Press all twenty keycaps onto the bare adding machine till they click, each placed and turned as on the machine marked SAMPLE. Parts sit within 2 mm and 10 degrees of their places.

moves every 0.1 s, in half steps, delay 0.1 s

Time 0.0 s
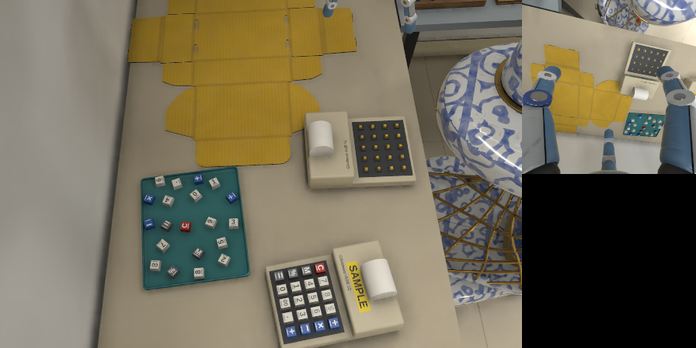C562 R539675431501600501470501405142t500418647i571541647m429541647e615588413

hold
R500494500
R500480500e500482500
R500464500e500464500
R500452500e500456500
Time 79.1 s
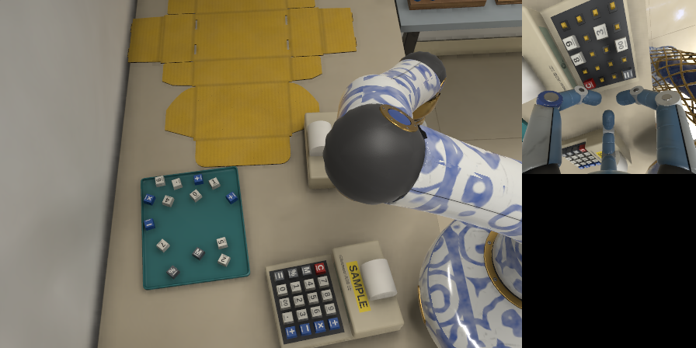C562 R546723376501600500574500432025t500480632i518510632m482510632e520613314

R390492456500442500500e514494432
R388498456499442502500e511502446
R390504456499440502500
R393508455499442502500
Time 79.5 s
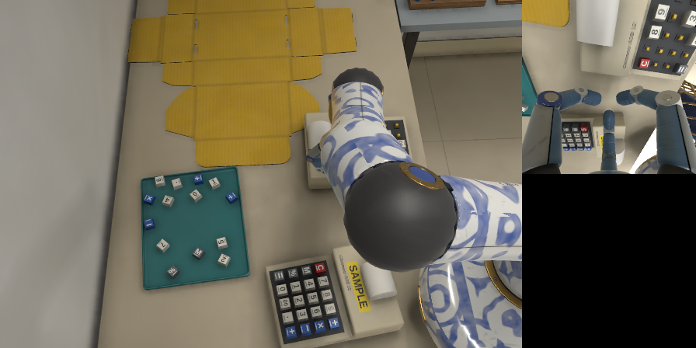C562 R522720367501600500596499471025t500480632i518510632m482510632e523612298

R392512457499442502500
R392516457499442502500e492526482
R392522457499442502500e486532486
R394526458499442502500e483534493
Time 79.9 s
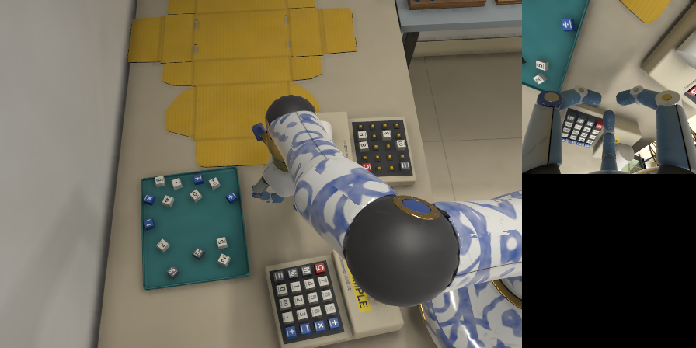C562 R499723357501600500599498515025t500480632i518510632m482510632e522616292

R398532459499442502500e480538501
R405538462499442502500e480540507
R423542472499450504500e481540510
R445540480499458504500
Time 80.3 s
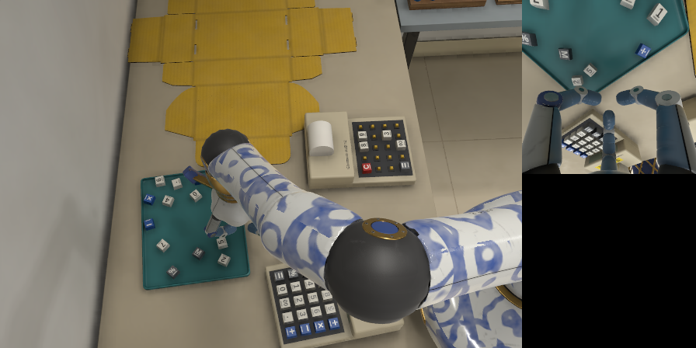C562 R477730348502600501583498555025t500480632i518510632m482510632e518625291

R470532490499472502500
R488522497499486502500
R496512500
hold
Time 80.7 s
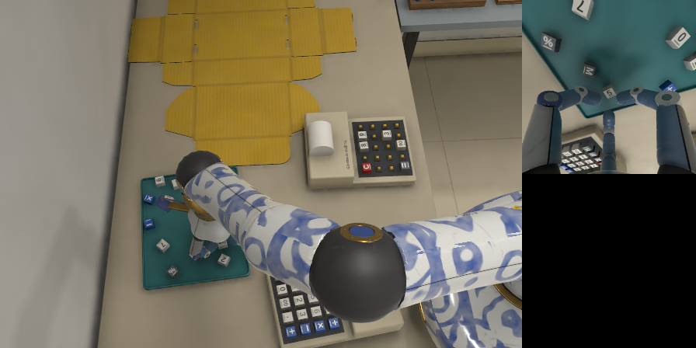C562 R469737345502600500569498573025t500480632i518510632m482510632e515631293

hold
R502500501
R502502501
R499514502
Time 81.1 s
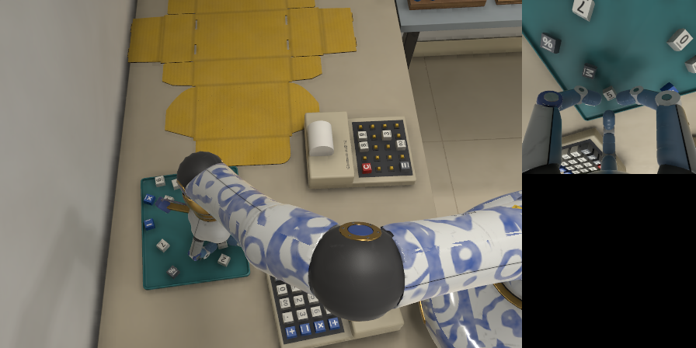C562 R469737345501600500569499573025t500480632i518510632m482510632e515631294

R499526502
R499524502
R500516500
hold
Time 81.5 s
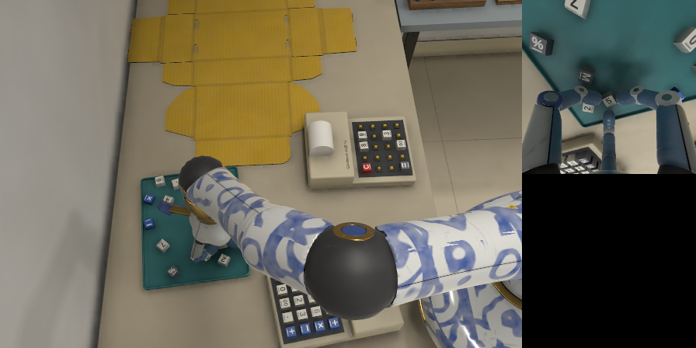C562 R469742345501600500569499573025t500480632i518510632m482510632e514634294

hold
hold
Rt500505500i496498500m504498500
hold
Ri496498500m504498500
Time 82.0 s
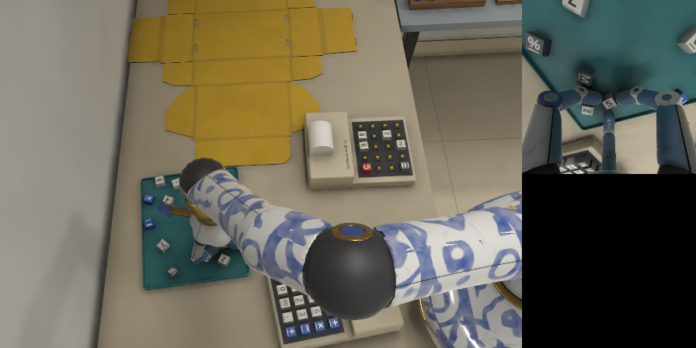C562 R469743345501600500569499573024t500481632i517510632m482510632e514634295

Rt500503500i496498500m504498500
Rt500499500i496498500m499500500
Rt500500499i498499498m502498498
Rt500503498i496498496m505497496
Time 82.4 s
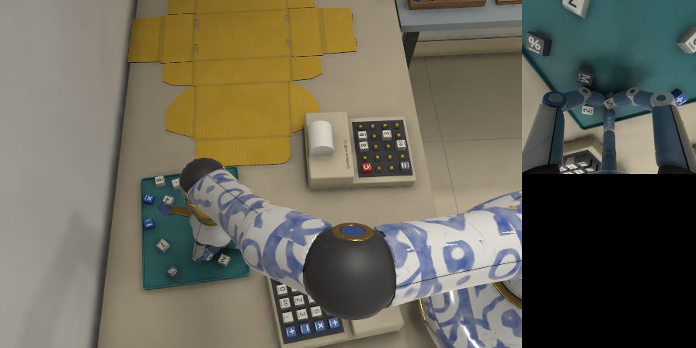C562 R469742345501600500569499573017t500483633i513507633m485509633e514634295

Rt500503498i498499497m504498497
Ri498499499
hold
R500494500m504497498
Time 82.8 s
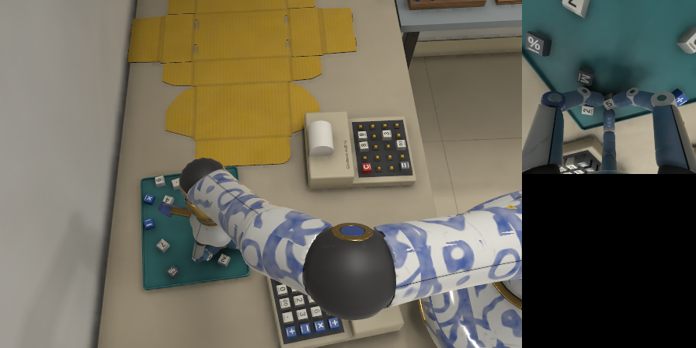C562 R469743345501600500569499573017t500483632i513507632m485509632e514634295

R500482500
R507464505
R519446512500502500500
R540434524500504500500i497498498e519450495
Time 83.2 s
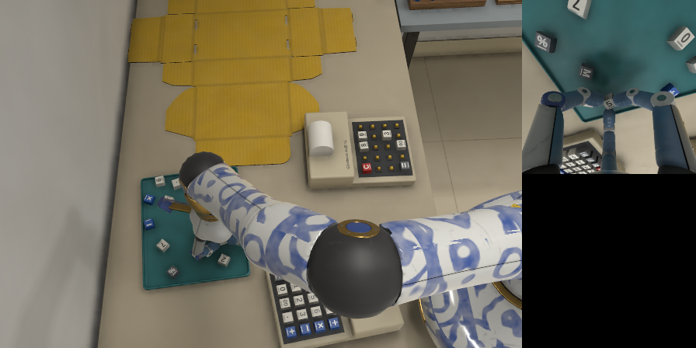C562 R470737346501600500569499572017t500484632i513507632m485509633e515631294

R564430540500506500500m505496497
R583436552500508500500t500503498i496498498m505496496
R595444559501508498500
R597456560501508498500t500504498
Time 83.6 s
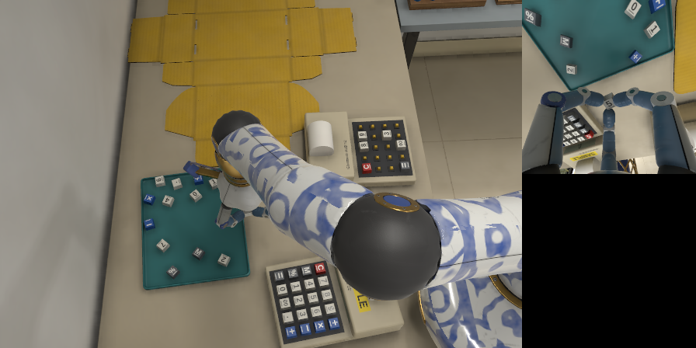C562 R484723355499600500572500569017t500483632i513507632m485509633e520618295

R600462563499508497500e518458531
R601470566499508497500e515468534
R602478564501508498500
R603484565501508498500
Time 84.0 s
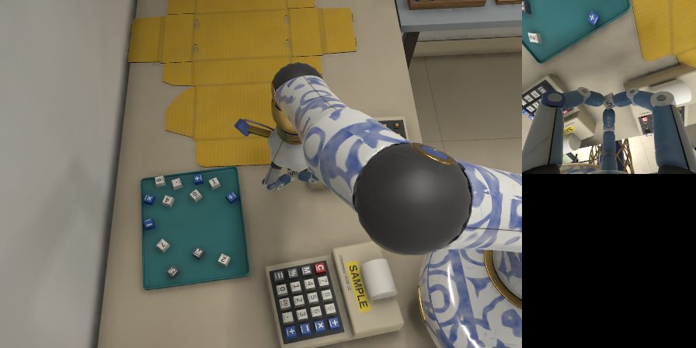C562 R506715368499600500576501565017t500483632i513507632m485509632e525608302

R605492567501510498500
R603504567501510498500
R602516564501508498500e495502571
R595534559501508498500
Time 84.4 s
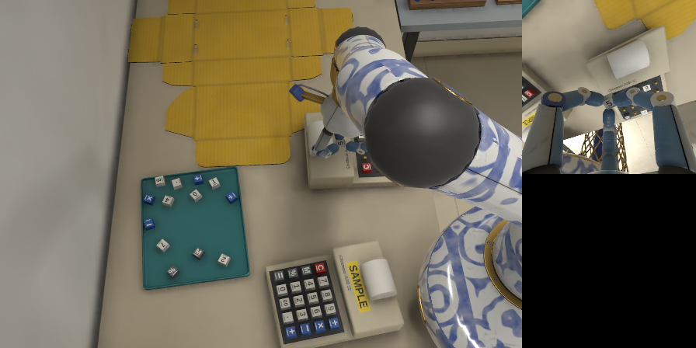C562 R528715382499600500581501559017t500483632i513507632m485508632e528602315

R583554552501508498500
R562562540501508498500
R538564524503506499500
R518552509503504499500
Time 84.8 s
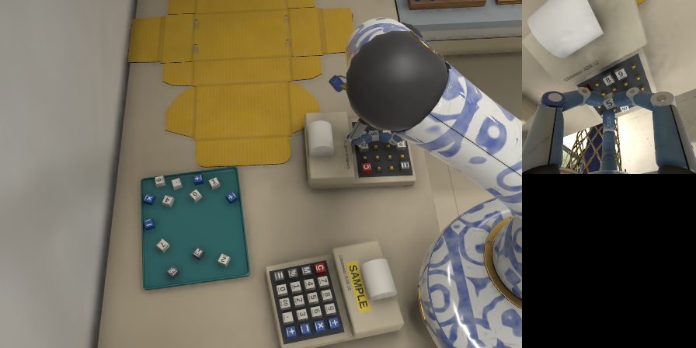C562 R544726392500600499584500554017t500483632i513507632m485508632e525608333

R507534503
R502516501500502500500
R500506500
hold
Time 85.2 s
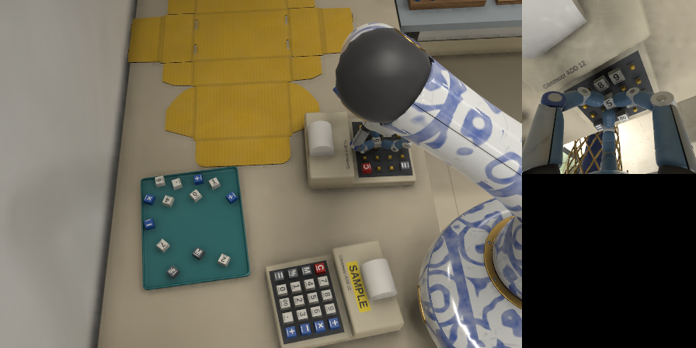C562 R546733393500600500585500553017t500483632i513507632m485508632e523612339

R500500500502500501500
hold
hold
R500506500
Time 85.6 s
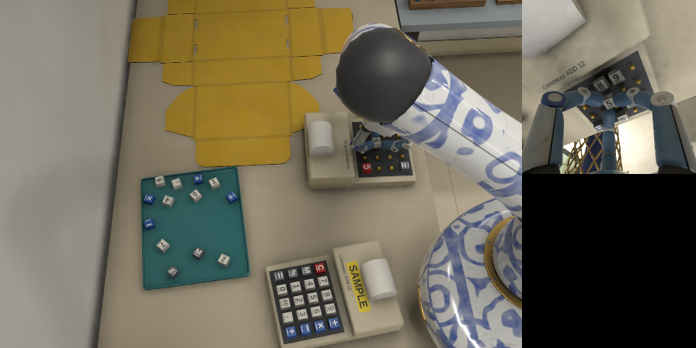C562 R546733393500600500585500553017t500483632i513507632m485508632e524612339

R500512500498500499500
R500510500
R500506500
Ri497497498m505496497
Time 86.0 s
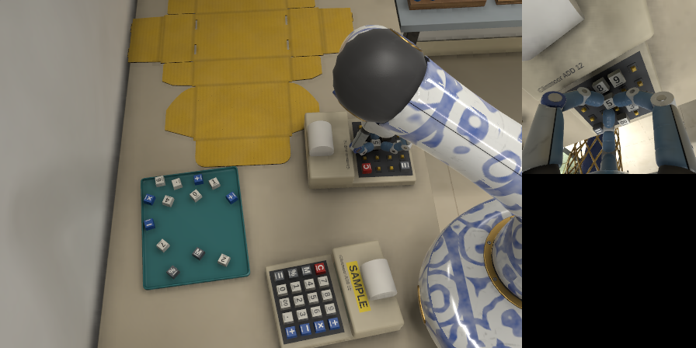C562 R546735393501600500585500553017t500483632i513507632m485508632e523614340

hold
hold
Rt500502499i498499499m502498499
Rt500500499i499500500m500500499
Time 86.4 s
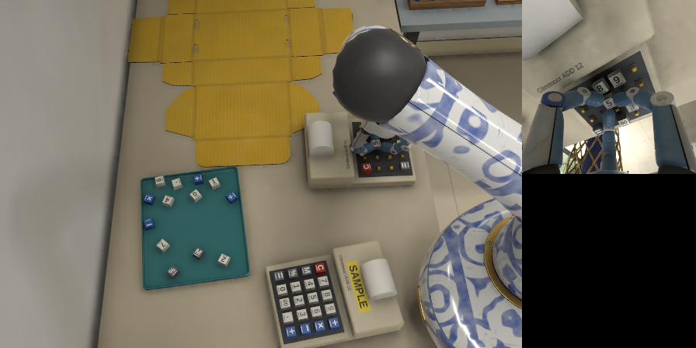C562 R546735393500600500585500553017t500483633i513507632m485508632e523614341

Rt500499500i501501500m499501500
Rt500498500i502501500m498501500
Rt500498500m498501500
Ri503502500m499501500
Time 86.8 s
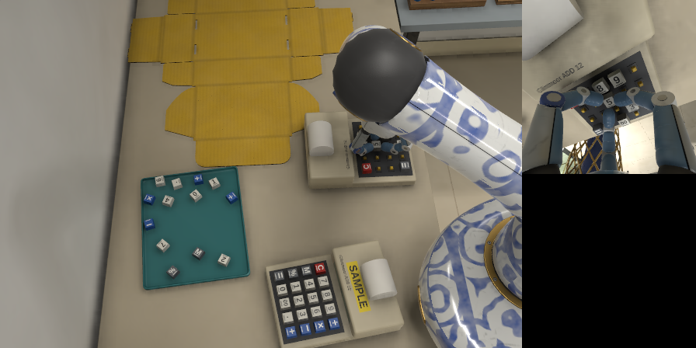C562 R546735393500600500585500553019t500482632i514508633m484509632e523614341

Rt500499500
hold
R500496500
R500490500
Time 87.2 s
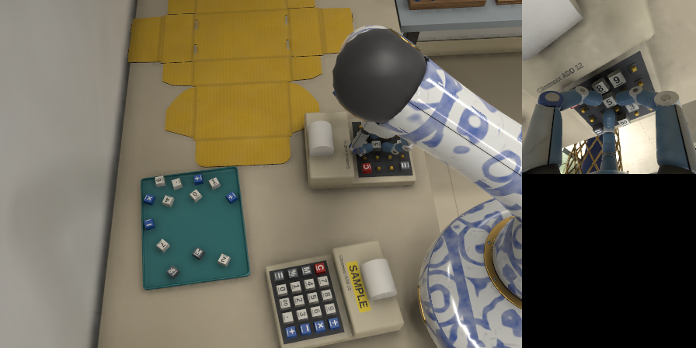C562 R546735393500600500585500553023t500481632i517510633m483510632e523614341

R500490500
R500494500
hold
hold
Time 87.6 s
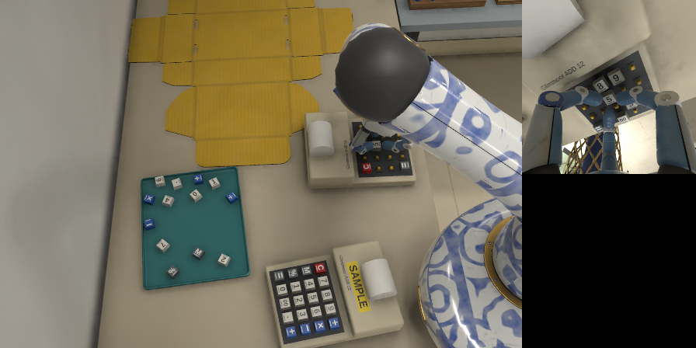C562 R546734393500600500585500553023t500481632i517510633m483510632e523613340

Rt500503500i498499500m502499500
Rt500505500i496498500m504498500
Rt500505500
R500502500t500504500i496497500m504497500
R500506500t500504500i496497500m504497500
R502508501t500504500i496497500m504497500
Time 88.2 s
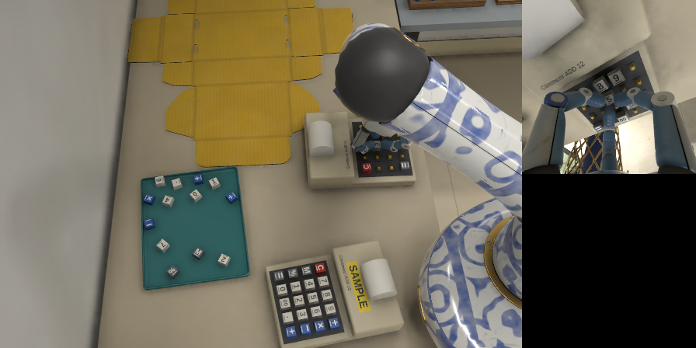C562 R546734393500600500585500553014t500486632i513508633m487508632e523613340

R502510501t500500499i498499499m501499499
R500508500t500501500i498500500m501500500
Ri498500499m502500499
Rt500503499i496498498m504498498
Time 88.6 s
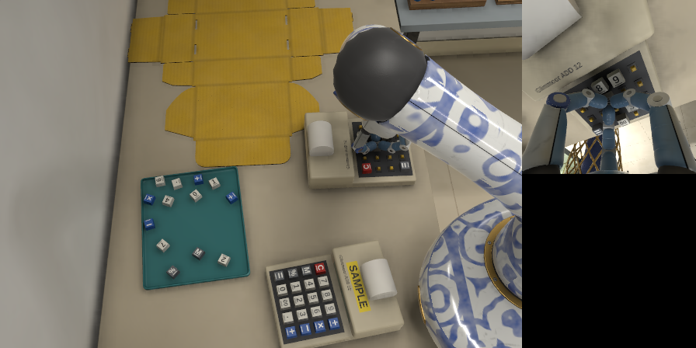C562 R546736393500600500585500553006t500489632i510505632m490505632e523614341

R500500500t500503498i495497497m506497497
hold
Rt500502499
hold
hold
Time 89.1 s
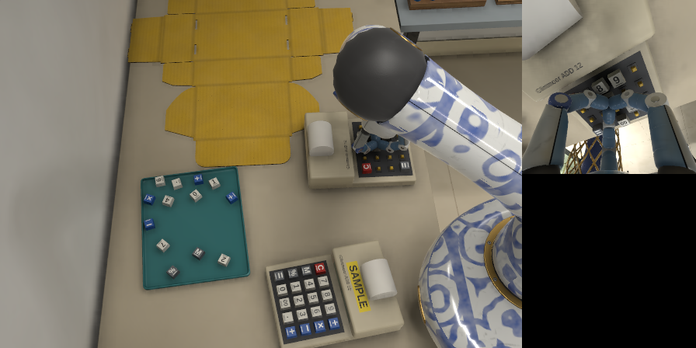C562 R546736393500600500585500553000t500491631i507503631m493504631e523614341

Rt500502499
R500492500t500501500i498499499m502499499
R500482500t500496500i503502500m497502500
R495464496500498500500t500490502i509506502m491505502
R487444490500496500500t500489502i510507502m489506502
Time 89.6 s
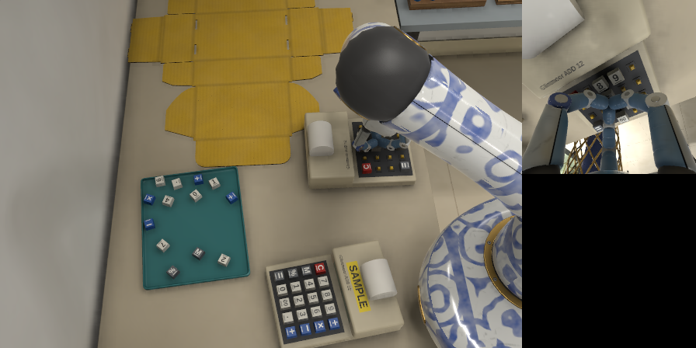C562 R546733393500600500585500553003t500489631i508504631m492505631e524613340

R468432477500490500500t500492501
R443434458500486500500
R422448441498482499500e508474409
R410466434498480499500i501500500e501490410
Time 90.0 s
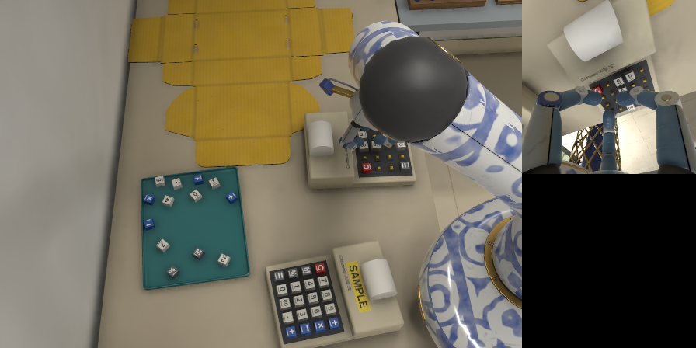C562 R537719386500600500580500560024t500480632i517510633m482510633e527603328

R405484430500482500500
R403498429500482500500
R404508427498480499500
R406514428498480499500
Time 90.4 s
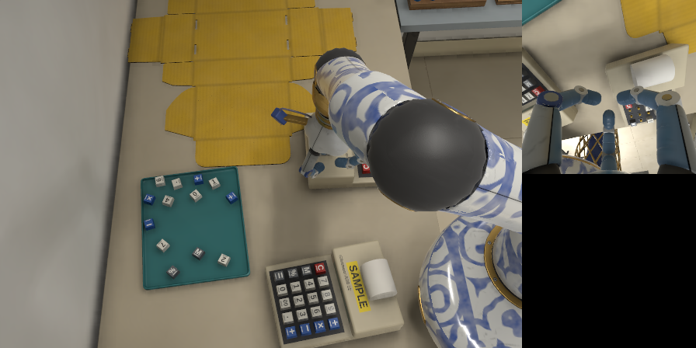C562 R516716371501600500571499571025t500479632i518510633m482510633e528602310

R407520431499482502500
R405524430499482502500e486534454
R407530431499480502500e483540457
R409534432499480502500
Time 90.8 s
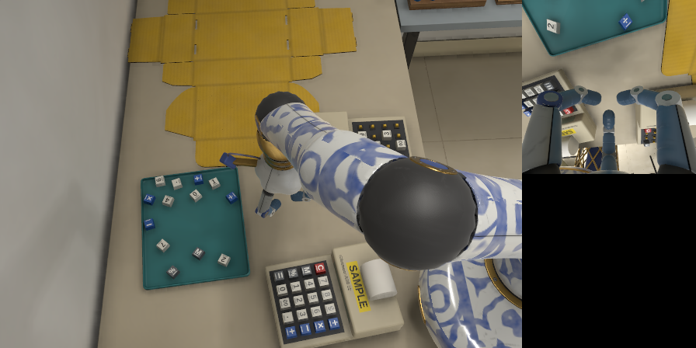C562 R496721356501600500560499580025t500479632i518510633m482510633e525608299

R412540435499482502500
R417544439499482502500
R426544447499482502500
R445542461499484502500
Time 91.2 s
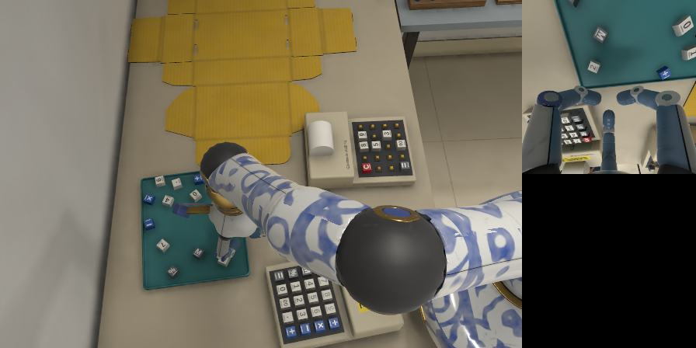C562 R477730342502600500548499588025t500479632i518510633m482510633e521619292

R465536475499490502500
R481526488501494503500
R493516495
hold
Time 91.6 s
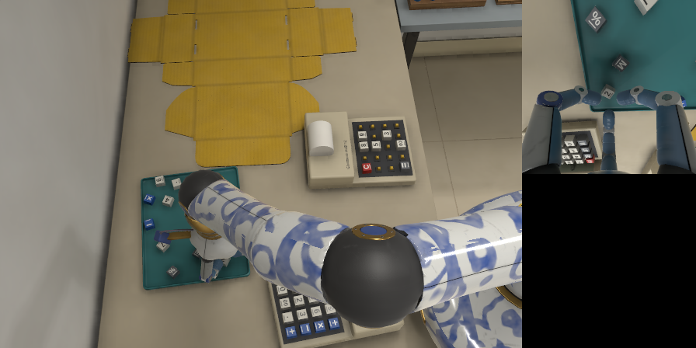C562 R470737337501600501542498591025t500479632i518510633m482510633e518626291

R499500502499500502500
hold
hold
R500514500
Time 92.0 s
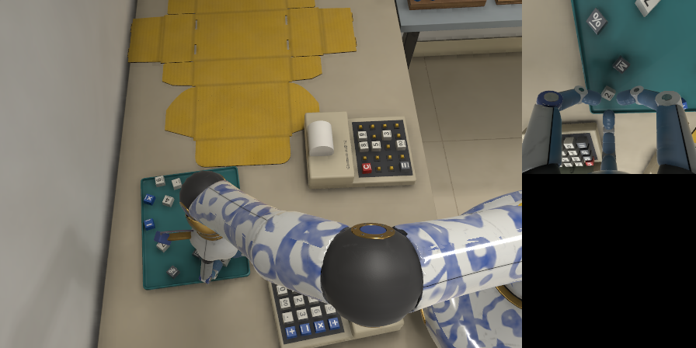C562 R470737337501600501542499591025t500479632i518510633m482510633e518626291

R497526501e492522499
R497524501
R500516500
R501508498
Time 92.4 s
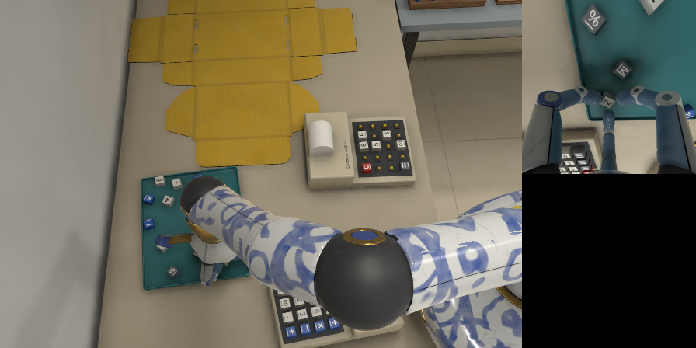C562 R470742337501600501542499591025t500479632i518510633m482510633e517630291

hold
R500500500
hold
Rt500503500i497499500m503499500
Rt500505500i496497500m505498500
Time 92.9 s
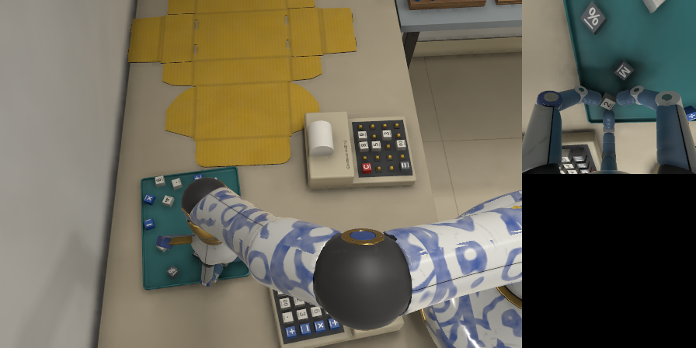C562 R470743337501600501542499591025t500479632i518510633m482510633e516630291

Ri496497500
Rt500504500i496497500m505497500
Rt500499500i499500499m501499499
Rt500501499i497499498m503498498
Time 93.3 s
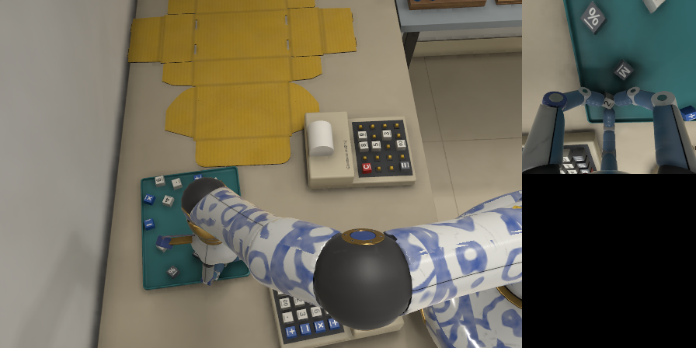C562 R470742337501600501542499591017t500484633i514508633m486508634e516630291

Rt500503497i494497495m506497495
Ri494497496
hold
hold
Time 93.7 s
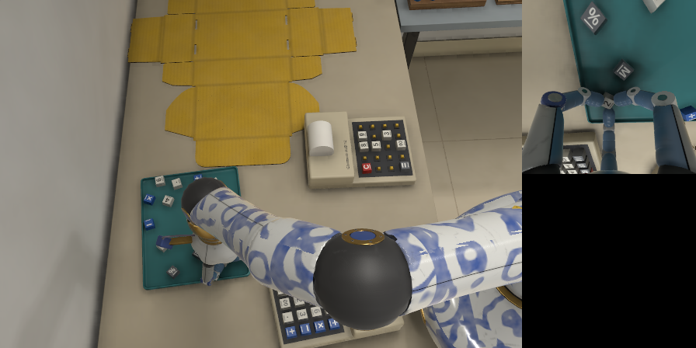C562 R470743337501600501542499591017t500484632i514508633m486508633e516630291

R500498500
R500486500
R504472501
R514456508500506500500
R529442520500514500500
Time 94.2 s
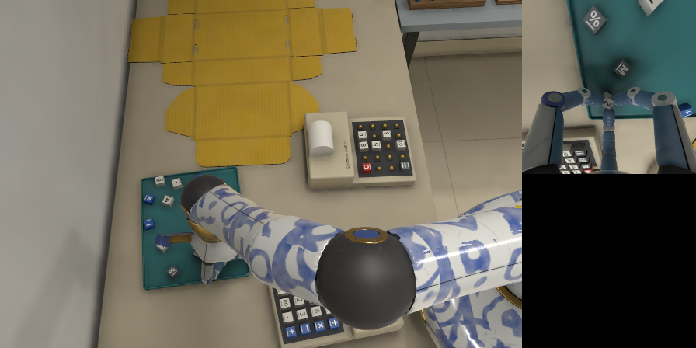C562 R470740337500600501542499591017t500484632i514508633m486508633e517628291

R555436539500524500500
R582440554498530499500e527444508
R595448564498534499500
R601458570501536498500
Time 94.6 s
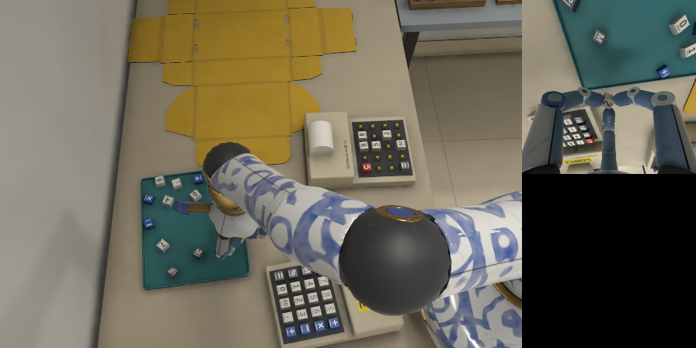C562 R481727345499600500556500583017t500484632i514508633m486508633e522616292

R604466574501536498500
R606472574499536497500
R606480574499536497500e505476541
R608486575501536496500
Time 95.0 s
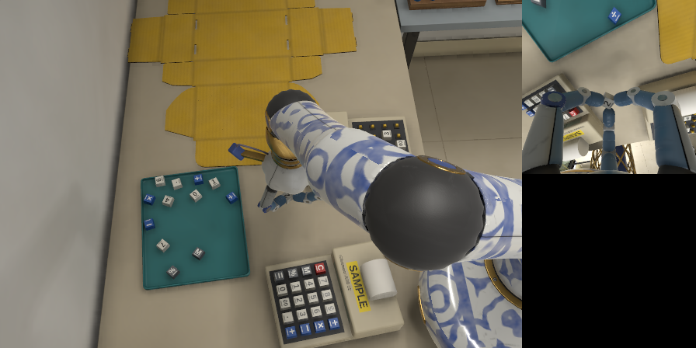C562 R503719360499600500576501565017t500484632i514508633m486508633e527606299

R610492576501536496500
R610498576501536498500
R610508576501536498500
R606518574501536498500e487518587
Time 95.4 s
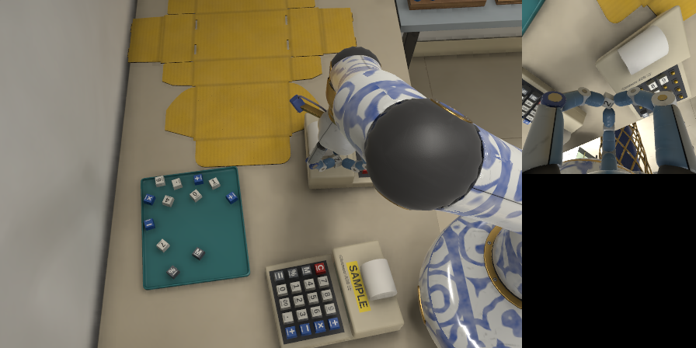C562 R527717376500600500590500543017t500484632i514508633m486508633e527603312

R596534566501534498500e483530590
R583546557501534498500e486538589
R557552540501530498500
R535552525501526498500
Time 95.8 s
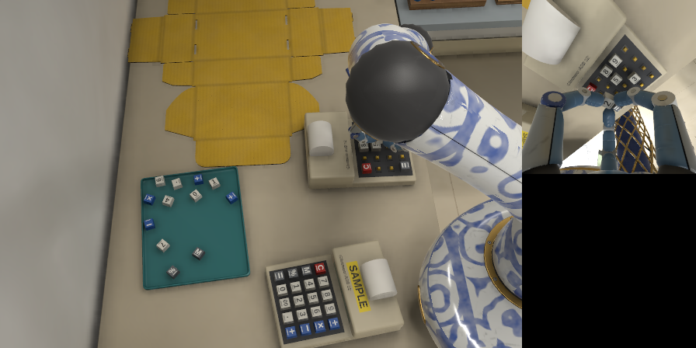C562 R548724390500600499598500518017t500484632i514508633m486508632e525608332

R517540511503516499500
R506524502502508501500
R503510499
R500502500
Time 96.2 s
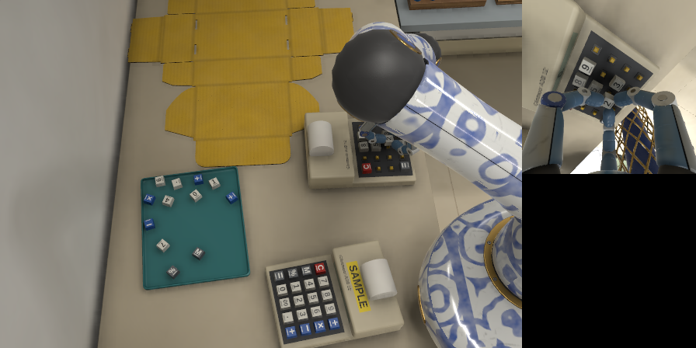C562 R552733393500600500600500505017t500484632i514508633m486508632e523615341

hold
hold
R500508500500502500500
R501514498
R502512501
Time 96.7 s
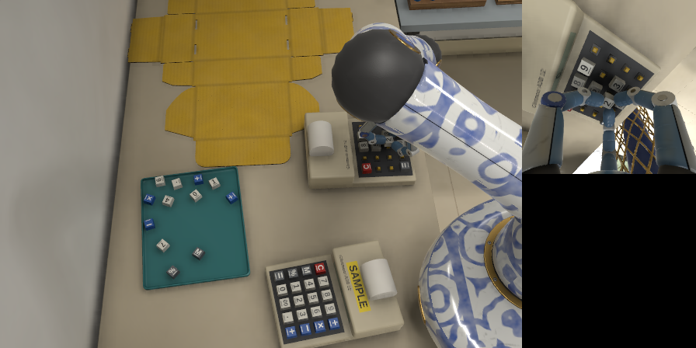C562 R552734393500600500600500504017t500484632i514508633m486508632e523615341

R502506501
hold
hold
Rt500502499i496497497m504498498
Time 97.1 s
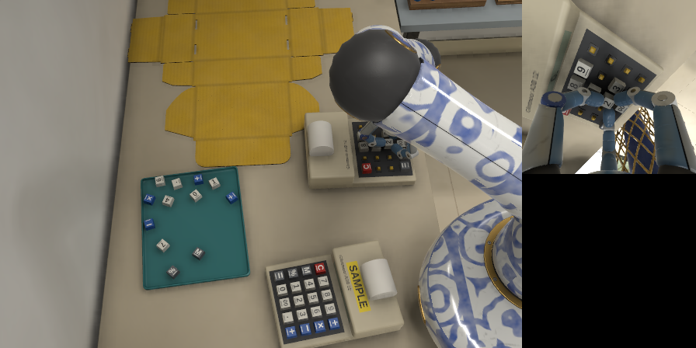C562 R553735393500600500600500503017t500484632i514508633m486508632e522616342

Rt500501500i499499499m501499499
Rt500499500i501500500m499500500
Rt500498500i501501500m499501500
Rt500497500i502501500m498501500
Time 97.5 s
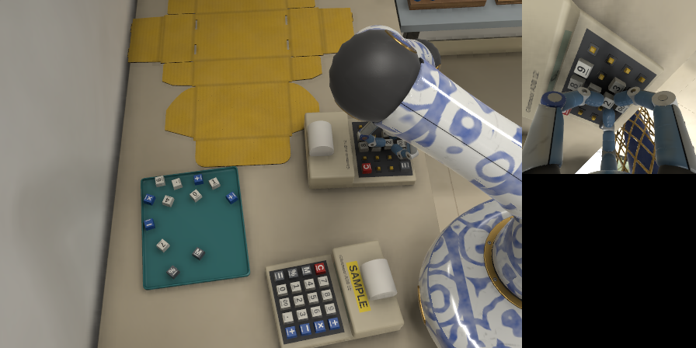C562 R553735393500600500600500503018t500483632i515508632m485508633e522616342

Rt500498500
Rm499501500
R500494500
R500490500
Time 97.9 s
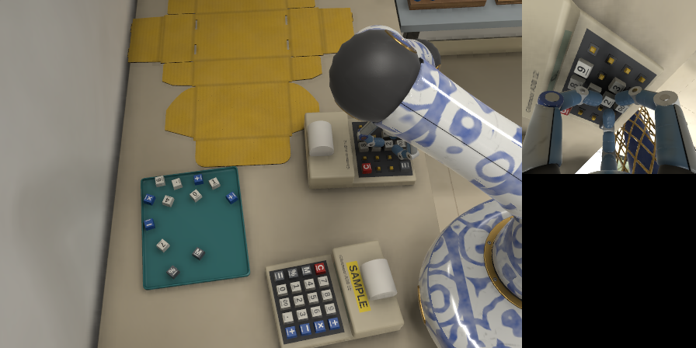C562 R553735393500600500600500503021t500481632i516509632m484509633e522616342

R500492500i501501500m499501500
hold
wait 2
Rt500503500i498499500m502498500
R497498501t500505500i496498500m504497500
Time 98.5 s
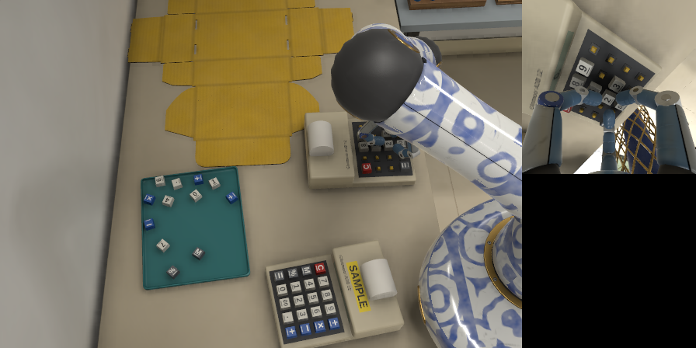C562 R553734393500600500600500503023t500481632i517510632m483510633e523615342

Ri496498500m504497500
R498500499t500504500i496498500m505498500
R498504499t500503500i496498500m505498500
R500506500t500504501i496498500m505498500
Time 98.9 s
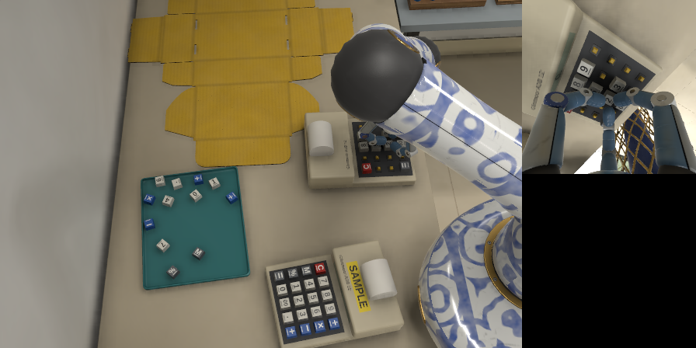C562 R552734393500600500600500503012t500486632i513507633m488507633e523615341

R500508500t500504501i496498500m503498500
R500508500t500501499i497498498m503498498
R500506500t500500499i499500500m501499500
Rt500502499i497498498m503498498
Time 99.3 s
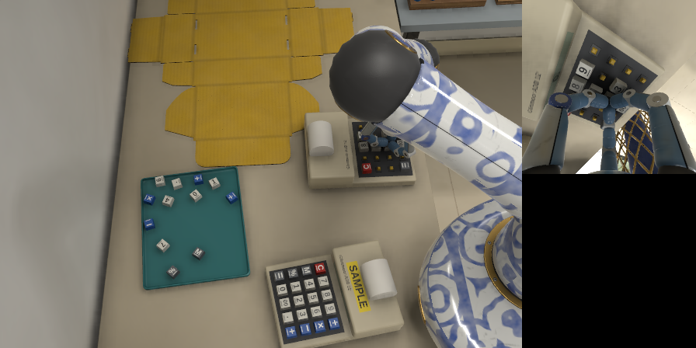C562 R552736393500600500600500503004t500490632i509505632m492505632e522616342

Rt500504498i496497497m505497497
hold
R500494500t500502499i497499498m503499498
R500482500t500496500i502502500m497502500
R494466498500498500500t500491501i508505501m491506501e503482477
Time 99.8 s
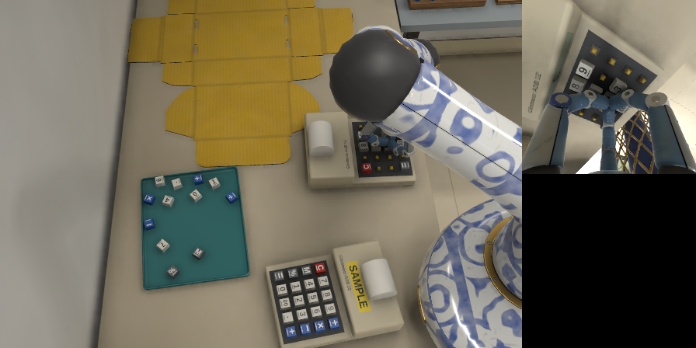C562 R552735393500600500600500503000t500491631i508504631m494503631e522616342

R486446492500494500500t500489502i510506502m489507502e505470459
R465436480500486500500
R439434465500480500500
R418444452498474499500
